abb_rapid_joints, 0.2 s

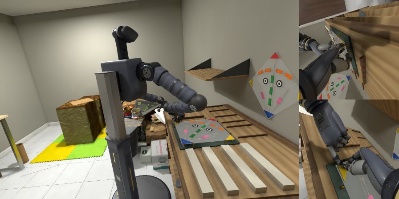R joints 3 61 -65 129 -27 -66 99, 342 -223 893, 22 6 -97, 97 -15 20, 0, tips 15 43 124, 16 56 126, 7 44 72, -10 40 65, -21 40 58. L joints 47 14 -89 81 98 -26 -142, 431 -177 907, 54 -71 -45, 84 49 24, 0, tips 33 -78 95, 26 -143 97, 5 -41 64, -10 -37 61, -22 -37 55. Torso joints 843. Base. Camera -640 -823 1427, 71 65 -27, 65 -76 -11
T_ROB_R: MoveAbsJ [2.6,60.7,-65.1,129.5,-26.7,-66.3,98.7], vmax, fine, tool0;
T_ROB_R: g_MoveTo 0.0;
T_ROB_R: Set_thumb [15.3,42.8,124.1];
T_ROB_R: Set_index [16.1,55.5,125.7];
T_ROB_R: Set_middle [6.6,43.7,72.5];
T_ROB_R: Set_ring [-9.7,39.9,64.7];
T_ROB_R: Set_little [-21.5,39.6,58.5];
T_ROB_L: MoveAbsJ [47.1,13.5,-88.9,81.0,97.9,-25.8,-141.6], vmax, fine, tool0;
T_ROB_L: g_MoveTo 0.0;
T_ROB_L: Set_thumb [33.0,-77.7,94.8];
T_ROB_L: Set_index [26.1,-143.1,96.9];
T_ROB_L: Set_middle [5.4,-40.5,64.0];
T_ROB_L: Set_ring [-10.1,-37.1,61.1];
T_ROB_L: Set_little [-22.0,-36.8,55.4];
Set_torso [842.6];
Set_base [0.0,0.0,0.0];

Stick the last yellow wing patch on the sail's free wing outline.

T_ROB_R: MoveAbsJ [2.6,60.5,-65.1,128.9,-26.8,-66.1,98.8], vmax, fine, tool0;
T_ROB_R: Set_thumb [15.9,43.3,124.0];
T_ROB_R: Set_index [16.9,53.4,125.1];
T_ROB_R: Set_middle [6.6,43.6,73.0];
T_ROB_R: Set_ring [-9.7,39.9,64.6];
T_ROB_R: Set_little [-21.3,39.7,58.4];
T_ROB_L: MoveAbsJ [47.0,13.4,-88.9,80.8,97.9,-25.9,-141.7], vmax, fine, tool0;
T_ROB_L: Set_thumb [32.9,-77.6,94.7];
T_ROB_L: Set_index [27.1,-142.1,97.9];
T_ROB_L: Set_middle [5.4,-40.5,63.9];
T_ROB_L: Set_ring [-10.2,-37.1,61.3];
T_ROB_L: Set_little [-21.8,-36.8,55.3];
